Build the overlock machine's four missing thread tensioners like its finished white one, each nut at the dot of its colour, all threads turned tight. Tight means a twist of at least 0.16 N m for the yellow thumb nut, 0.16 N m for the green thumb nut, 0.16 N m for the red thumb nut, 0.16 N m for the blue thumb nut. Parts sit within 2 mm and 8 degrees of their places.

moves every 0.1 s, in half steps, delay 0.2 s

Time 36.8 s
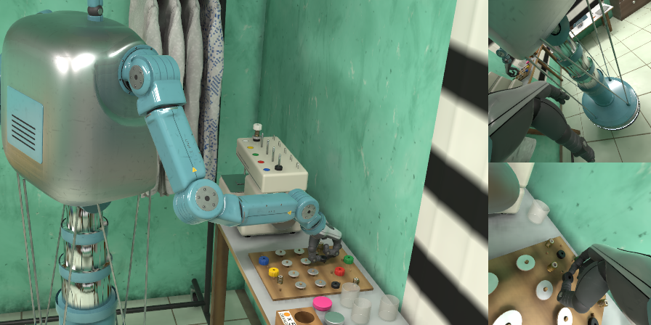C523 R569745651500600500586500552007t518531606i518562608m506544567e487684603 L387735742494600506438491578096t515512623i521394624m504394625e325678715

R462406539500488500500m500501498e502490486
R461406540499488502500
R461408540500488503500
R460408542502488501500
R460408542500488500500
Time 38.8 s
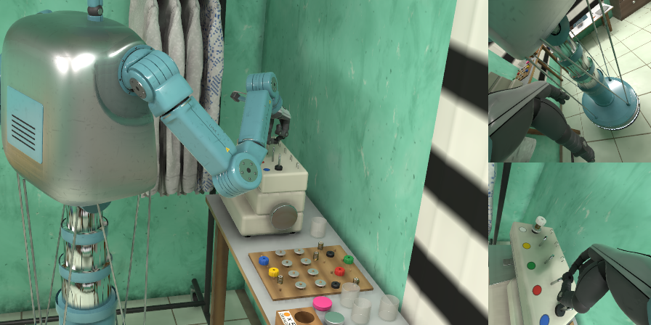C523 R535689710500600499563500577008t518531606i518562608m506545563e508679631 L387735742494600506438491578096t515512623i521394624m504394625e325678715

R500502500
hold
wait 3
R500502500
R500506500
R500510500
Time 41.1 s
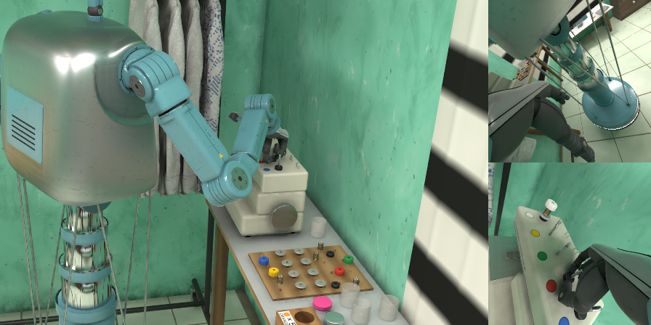C523 R535703710500600500563500577007t517532606i519562608m506545563e503683627 L387735742494600506438491578096t515512623i521394624m504394625e325678715

Rt500502499i500496498
Rt500499500i500499500
Ri500501500
Rt500498500i500502500
R500500500t500498500i500502500
Rt500497500i500503500
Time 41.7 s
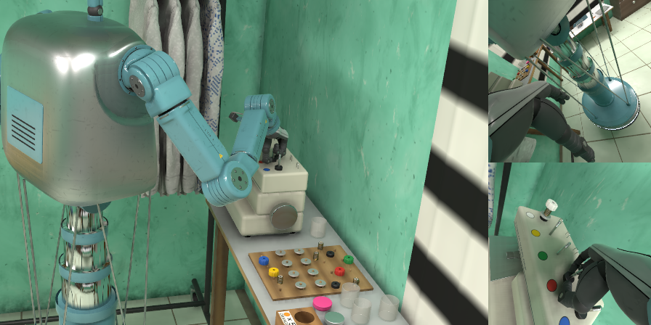C523 R535703710500600500563500577008t517531606i518563608m506545563e503683627 L387735742494600506438491578096t515512623i521394624m504394625e325678715

Rt500495501i500504500m500499504
Rt500496500i499504499m500499507
Rm500498507
Rt500499500i499501500m500500506
R500486500m500500504
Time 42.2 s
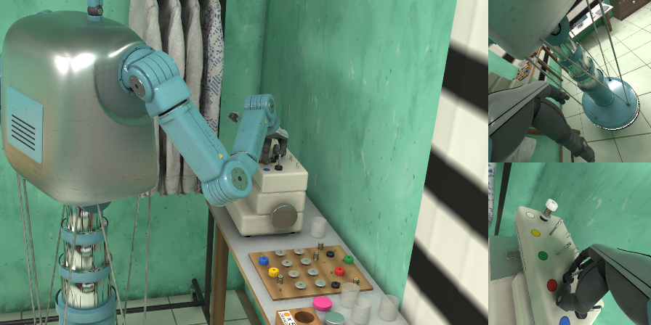C523 R535703710500600500563500577015t517526606i518568608m506544565e503683627 L387735742494600506438491578096t515512623i521394624m504394625e325678715

R500458500m500501503
R504432493
R508416478500498500500m500500501
R516428450500494500500
R524456418500488500500
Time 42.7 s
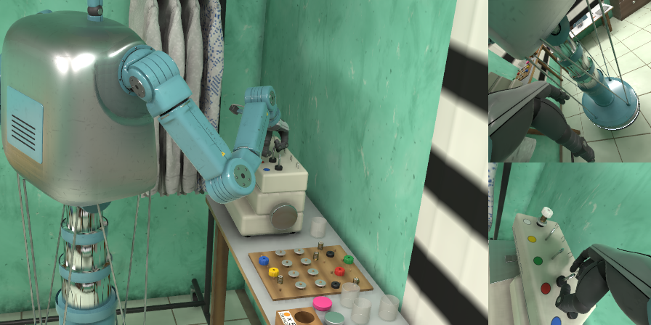C523 R535697710500600500563500577017t517525606i517569608m506544573e506681628 L387735742494600506438491578096t515512623i521394624m504394625e325678715

R531484398500486500500
R533496392500486500500
R537508397499486502500e471480407
R543526405499486502500e464488425
R550552422500486500500
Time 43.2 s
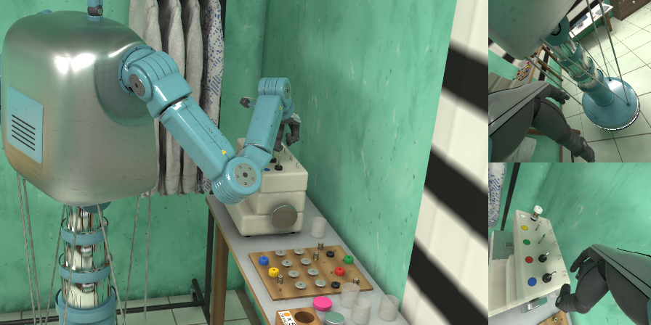C523 R542685689501600500556499583017t517525606i517569608m506543574e507673610 L387735742494600506438491578096t515512623i521394624m504394625e325678715

R553576443500486500500
R553590461498486499500
R552596476498486499500
R551600483498486499500
R551600483498486499500
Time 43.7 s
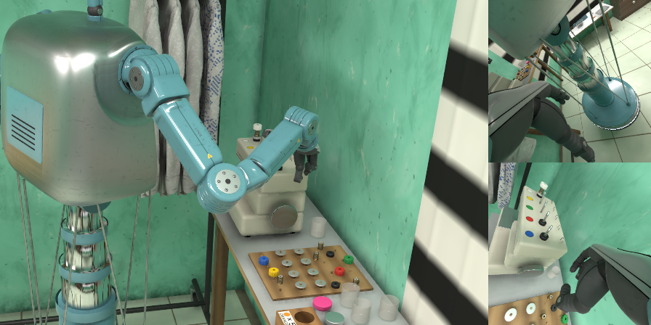C523 R555700671500600501544500590017t517525606i517569608m506543574e500673598 L387735742494600506438491578096t515512623i521394624m504394625e325678715

R551600483500486500500
R551600483500486500500
R548594486500488497500
R543584486500490497500
R536570488498490499500
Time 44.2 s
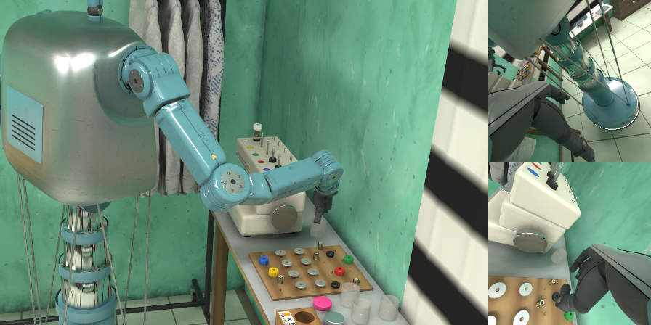C523 R568726666499600501532500595017t517525606i517569608m506543574e503675606 L387735742494600506438491578096t515512623i521394624m504394625e325678715

R527554489498492499500
R519538493
R511524496
R505512497
R503506497
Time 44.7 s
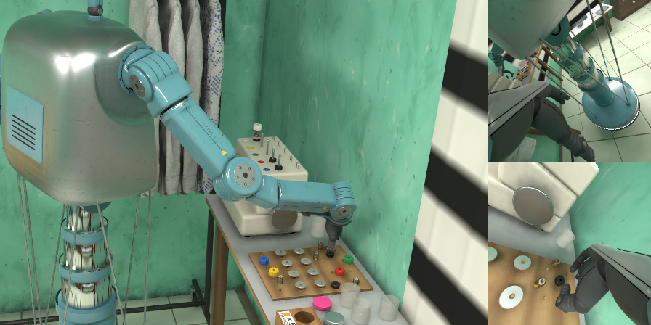C523 R577743664500600501525500597017t517525606i517569608m506543574e509675618 L387735742494600506438491578096t515512623i521394624m504394625e325678715

hold
hold
hold
R496506507t500501500i500499500
R496514515t500504499i500496499m500500499
R497522513t500501500i500499500m499500500
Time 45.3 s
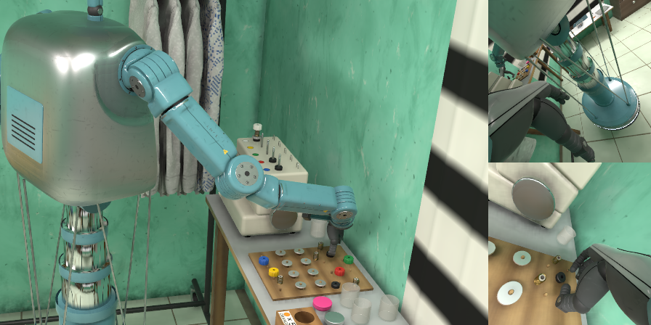C523 R577745663500600500525500597017t517525606i517569608m506543574e510675620 L387735742494600506438491578096t515512623i521394624m504394625e325678715

R498528506t501503499i501497499m500500499
R497526500t500499500i500499500m500500501
R500518500t500502499i500497499m500500499
Rt500499501i500501501m500500501
hold
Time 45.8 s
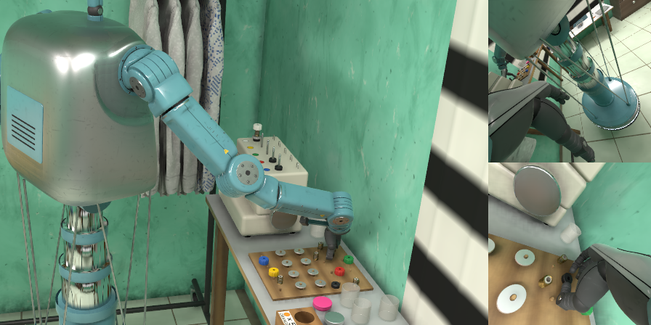C523 R576750665500600500525500597012t517528606i518566607m506543573e510676624 L387735742494600506438491578096t515512623i521394624m504394625e325678715

R500500500
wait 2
Rt500505500i500495500
hold
Ri500495500
Rt500499499i500499499
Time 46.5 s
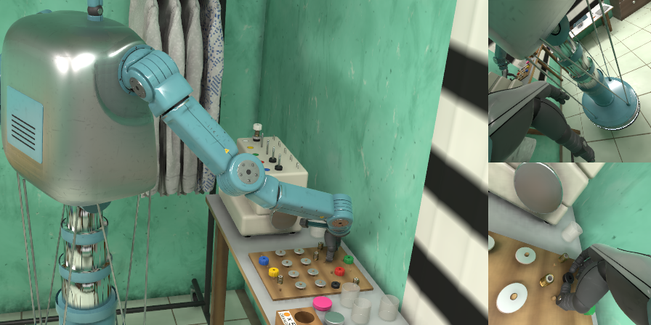C523 R577751665500600500525500597012t517528607i518566608m506543574e510676625 L387735742494600506438491578096t515512623i521394624m504394625e325678715

Rt501501499i501496498m500500498
Rt501504497i501494496m500500497
Rt501506497i501494497m500500497
Rt500507498i501493498m500500497
R500488500m500500497
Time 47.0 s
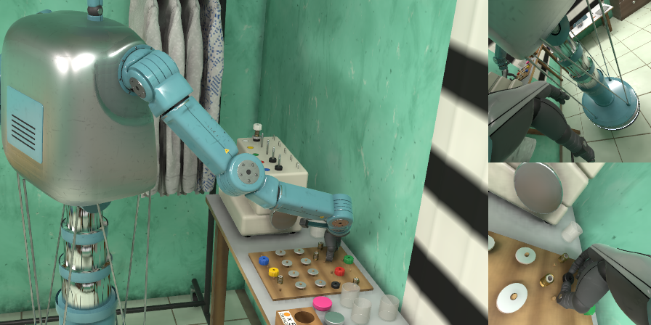C523 R577751665500600500525500597009t517529606i518563608m506543573e510676625 L387735742494600506438491578096t515512623i521394624m504394625e325678715

R500468500t500504499i500496499m500500497
R497446500500502500500t500503499i500498499m500500497
R487424502500504500500m500500497
R475412508500508500500i501497499m500500497
R460406513502510501500t501503498i501496498
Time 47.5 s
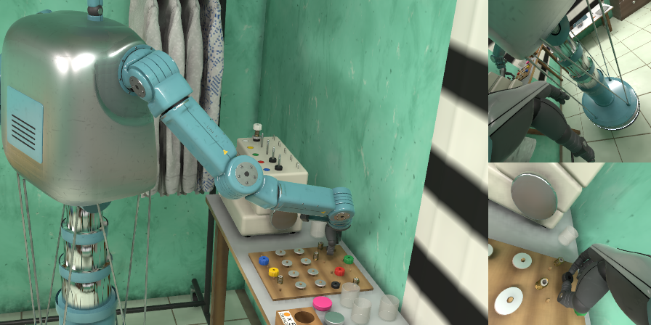C523 R576745666500600500525500597007t517531606i518562608m506543568e509676620 L387735742494600506438491578096t515512623i521394624m504394625e325678715

R450404516502512501500t501504498i501495498m500501498e471498441
R446404517502512501500m500501498
R446406517502514501500t501505497i501494497
R448404519502514501500t500506497i501493497m500501499
R446406520502512501500
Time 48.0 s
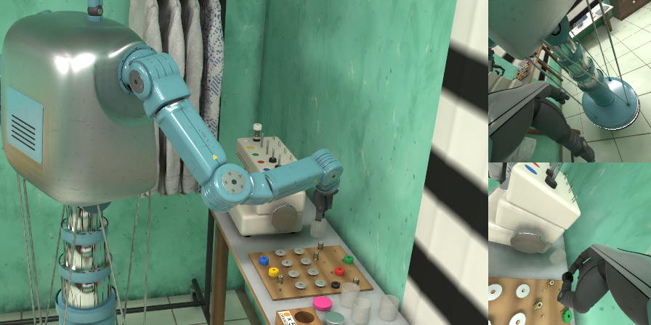C523 R567723668501600500533500594007t518531606i518562608m506544565e502675604 L387735742494600506438491578096t515512623i521394624m504394625e325678715

R446406520500512500500
R444412529499512502500
R446418543500514503500
R448434561502514501500e528504542
R453456581502512501500
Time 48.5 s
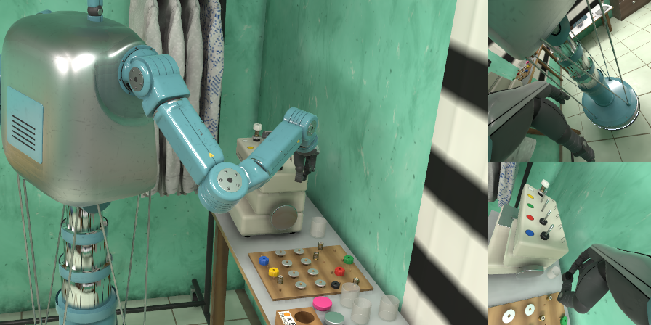C523 R552696674501600500545500589008t517531606i518562608m506545563e501672598 L387735742494600506438491578096t515512623i521394624m504394625e325678715

R459476596502512501500
R465490604502512501500
R468498606500514500500
R469500605500514500500
R469500599500512500500
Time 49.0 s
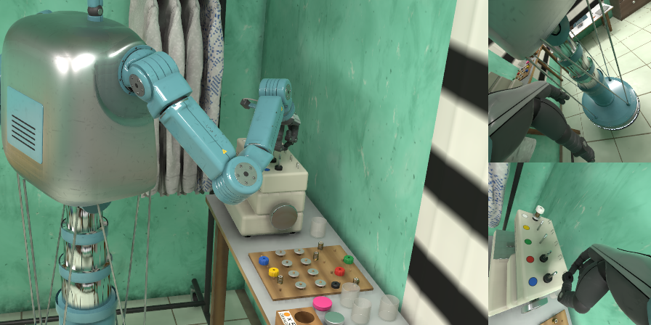C523 R540686695500600500556500583008t517531606i518562608m506545563e509674615 L387735742494600506438491578096t515512623i521394624m504394625e325678715

R472504589500508500500
R479510571
R484516550t501504498i501494498m500500499
R491520529t501502499i501496499
R497518513t500501499i500497499m500500501
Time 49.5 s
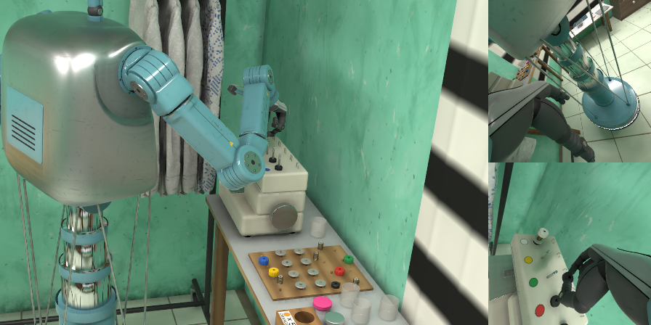C523 R533687719500600499563500577008t517531606i518562608m506545563e510677640 L387735742494600506438491578096t515512623i521394624m504394625e325678715

R499514504
Rm500499502
hold
hold
R501502498
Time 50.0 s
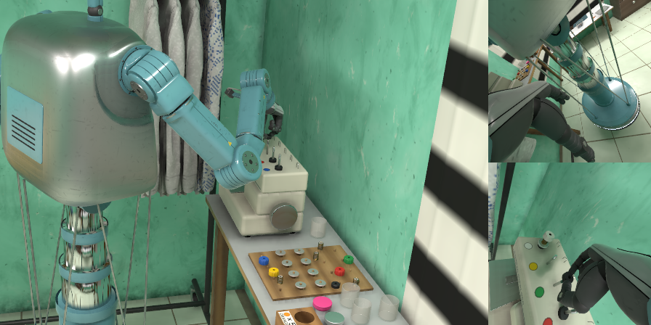C523 R531690723500600500563500578008t518531606i518562608m506545564e509678642 L387735742494600506438491578096t515512623i521394624m504394625e325678715

hold
R501506498
R500510500
R500512500
R498510499
hold
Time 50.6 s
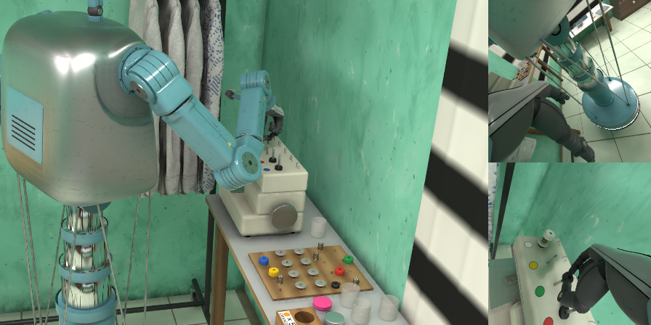C523 R532692723500600500563500578008t518531606i518562608m506544564e508679641 L387735742494600506438491578096t515512623i521394624m504394625e325678715

R500502500
hold
hold
hold
R500518500
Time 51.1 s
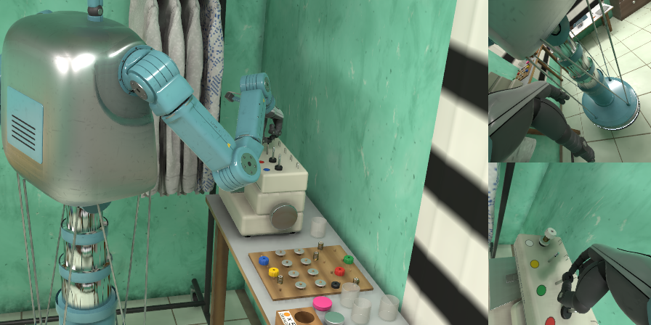C523 R532693723500600500563500578008t518531606i518563608m506544564e508679641 L387735742494600506438491578096t515512623i521394624m504394625e325678715

R500534500
R500542500
R500540500
R500530500
R498518499
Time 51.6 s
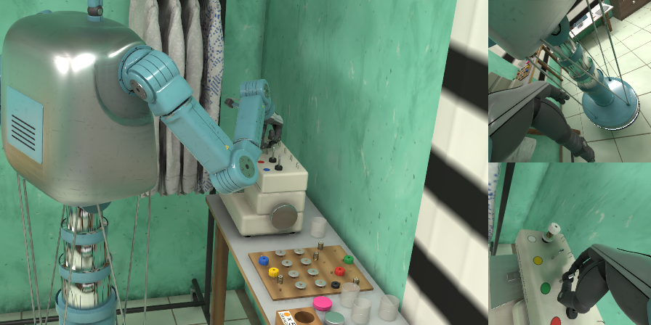C523 R532699723500600500563500578008t518531606i518563608m506544564e506681639 L387735742494600506438491578096t515512623i521394624m504394625e325678715

hold
R500502500
hold
hold
hold
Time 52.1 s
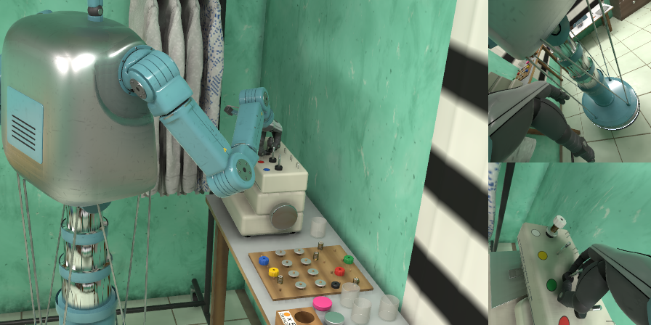C523 R532703723500600500563500578008t517531606i518563608m506544564e505682638 L387735742494600506438491578096t515512623i521394624m504394625e325678715

Ri500499500
Rt500499500i500501500
Rt500498500i500501500
Rt500497500i500502499
Rt500497500i500502500
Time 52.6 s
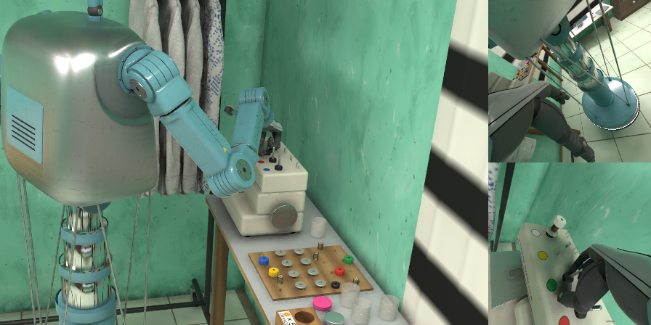C523 R532703723500600500563500578009t517531606i518564608m506544564e505682638 L387735742494600506438491578096t515512623i521394624m504394625e325678715

Rt499496500i499505500m500500502
Ri499504500m500499505
Rt500498500m500500506
Rm500500506
R500496500m500500505
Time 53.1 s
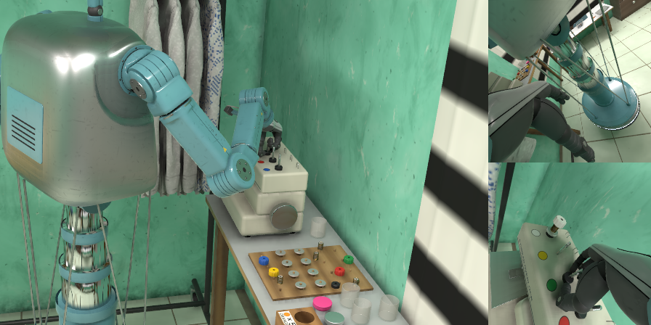C523 R532703723500600500563500578016t517526606i517569608m506543568e505682638 L387735742494600506438491578096t515512623i521394624m504394625e325678715

R500474500
R500446497i500499500
R504422485m500500501
R510418467500496500500
R520442436500492500500
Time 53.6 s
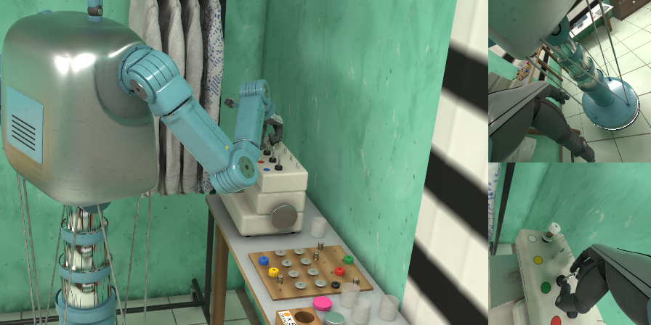C523 R532696723500600500563500578016t517525606i517569608m506543574e506681639 L387735742494600506438491578096t515512623i521394624m504394625e325678715

R528472408500488500500
R532490394499486502500
R532494394499486502500
R532496394500486500500e484478395
R532498394500486500500e474476400
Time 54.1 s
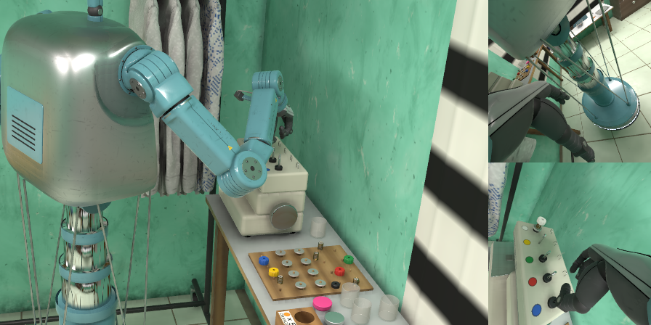C523 R538685702500600500556500583016t517525606i517568608m506543574e511675625 L387735742494600506438491578096t515512623i521394624m504394625e325678715

R535504393500486500500e469476409
R538514396499488502500e465480421
R540532403499488502500e462490437
R545546410498486499500e461498454
R545558418498486499500
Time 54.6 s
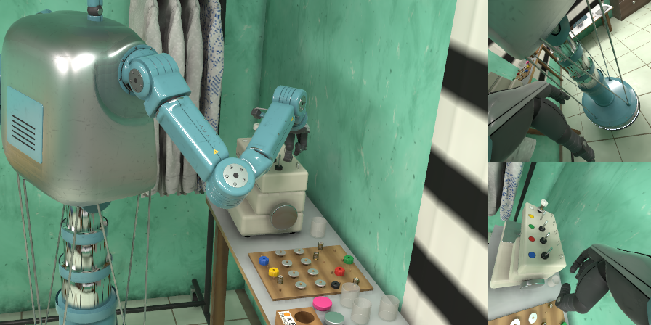C523 R547686675500600501545500589016t517525606i517568608m506543574e504669599 L387735742494600506438491578096t515512623i521394624m504394625e325678715

R546566424498486499500
R545572428500486500500
R545574428498486499500
R545574428498488499500
R545574428498488499500
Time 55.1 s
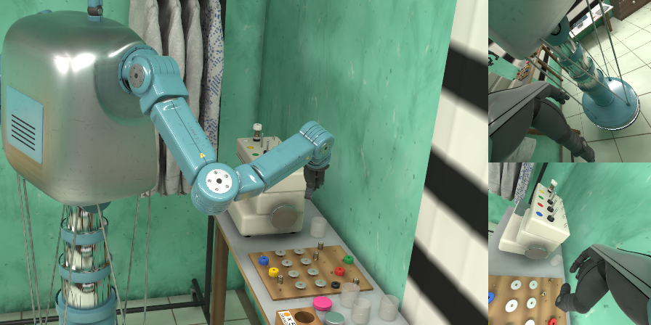C523 R559703654500600501533499594016t517525606i517568608m506543574e496670591 L387735742494600506438491578096t515512623i521394624m504394625e325678715

R546574429498486499500
R545572431498486499500
R541566435498488499500
R535558443498490499500
R527544455497492500500
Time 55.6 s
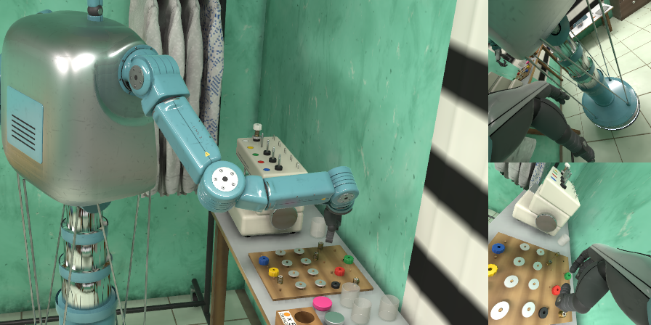C523 R570720637500600501523499597016t517525606i517568608m506543574e500669594 L387735742494600506438491578096t515512623i521394624m504394625e325678715

R520534467497494500500
R514522478
R509514486
R504506493
R503502497
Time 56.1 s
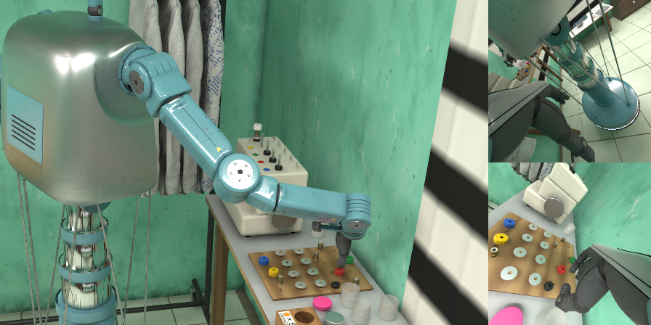C523 R577731626500600500516500599016t517525606i517568608m506543574e508667601 L387735742494600506438491578096t515512623i521394624m504394625e325678715

hold
hold
hold
R500506500 L500504500e485492521
R500520500e499524507 L500518500e461482559
R499536502e499544510 L499536502e451478589
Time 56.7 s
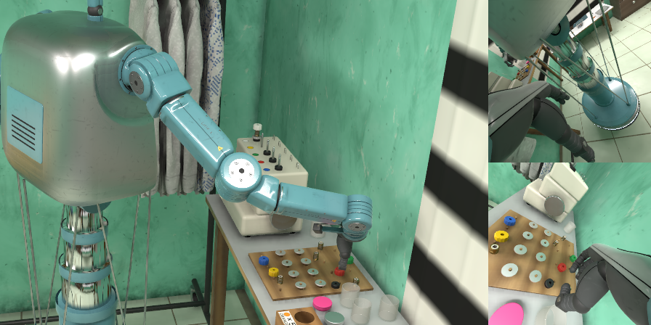C523 R577732625500600500516500599016t517525606i517568608m506543574e509667602 L387735742494600506438491578096t515512623i521394624m504394625e325678715

R499548502e499552510 L500546500e459480599
R500548500e501550508 L500548500e471482596
R501540498e499546504 L500540500e482482592
R500526500e497542497 L500526500e491476592
R500510500e497524497 Le497470576
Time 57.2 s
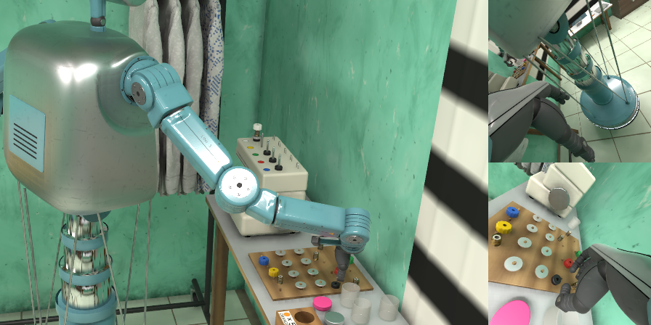C523 R577742625500600500516500599016t517525606i517568608m506543574e509677604 L387745742493600507438491578096t515512623i521394624m504394625e316673736

hold
hold
R500500500
hold
Rt500501501i500499500
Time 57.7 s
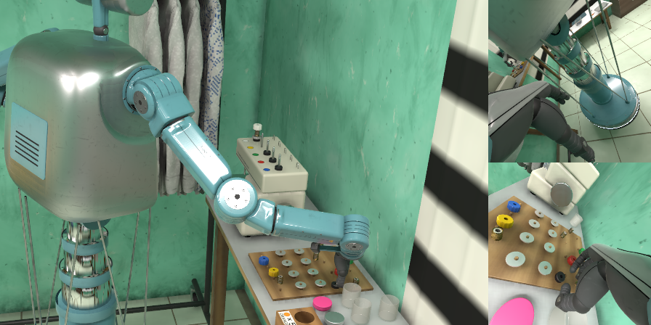C523 R577745625500600500516500599016t517525606i517568608m506543574e508682604 L387748741494600506438491578096t515512623i521394624m504394625e314668750

R495506506t500502500i500498499
R488512514t500501500i500499500
R490522512t500501500
R496528505
R499528502
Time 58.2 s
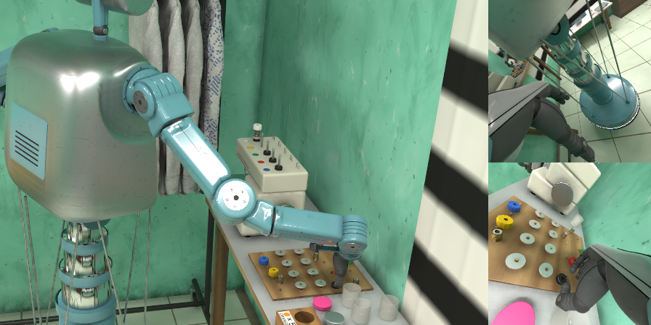C523 R576746627500600500516500599014t517527606i517567608m506543574e507683604 L387748742494600506438491578096t515512623i521394624m504394625e314668750

R500520500
R500510500
hold
hold
Rt500501500i500498500
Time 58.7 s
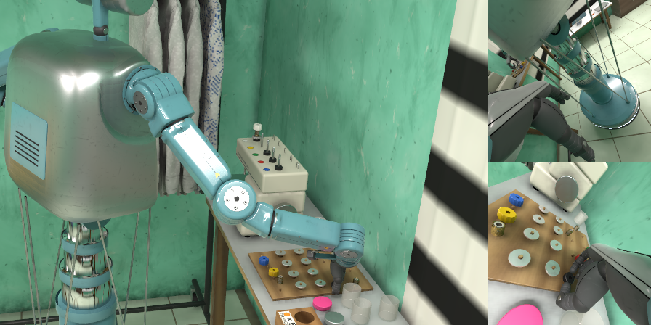C523 R575751627500600500516500599014t517527607i517567608m506543574e508684606 L387748742494600506438491578096t515512623i521394624m504394625e314668750

Rt501504500i501495500
Ri501495500
Rt500504500i500495500
Rt499500500i500499500
Rt499500499i500498499m500500499
Rt500503498i501495497m500500497
Rt501506497i501493496
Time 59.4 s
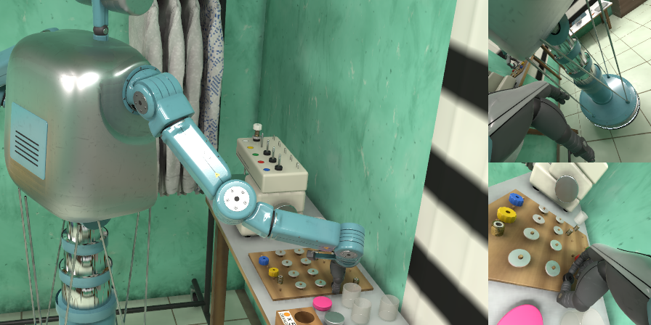C523 R575751628500600500516500599008t517530607i518563609m506543574e508684606 L387748742494600506438491578096t515512623i521394624m504394625e314668750

Rm500500497
Rt501507497i501493497m500500497
Rm500500497
Rm500500497
Ri501492497m500500497
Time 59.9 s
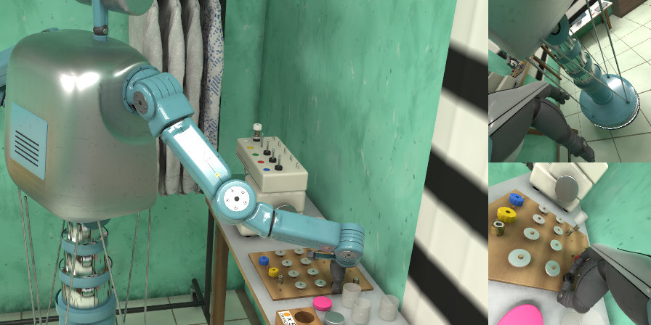C523 R575751627500600500516500599007t518531606i518562608m506543570e508684606 L387748742494600506438491578096t515512623i521394624m504394625e314668750

hold
Rm500500497
hold
R500498500 L500496500e501488517
R500484500501500498500m500501498e499486502 L500484500e505462546
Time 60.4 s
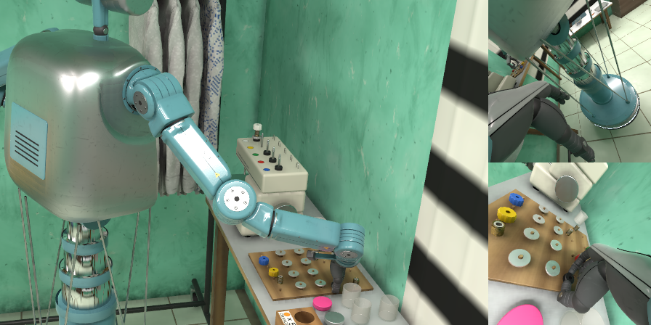C523 R575751627500600500516500599007t518531606i518562608m506544565e508684606 L387748742494600506438491578096t515512623i521394624m504394625e314668750

R502466501e500468503 L500468500e510434566
R500454500e500456503 L500456500e516418571
R498452499e500454503 L500452500e521416568
R500458500e502454507 L500456500e522424555
R499472502e505462509 L499470502e521442541
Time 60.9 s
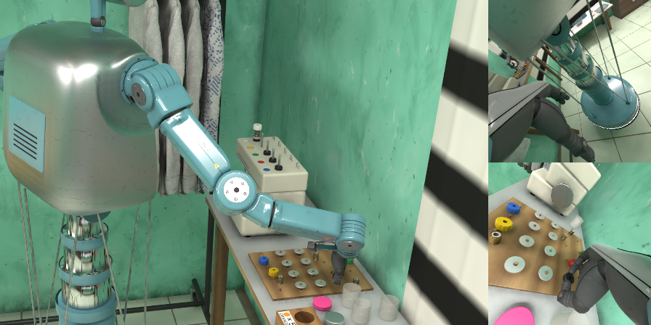C523 R576743627501600500516499599008t518531606i518562608m506544563e507679606 L388740742494600507438491578096t515512623i521394624m504394625e316656762

R497490500499500502500e503480505 Le518466531
R500498500e502498501
hold
hold
hold
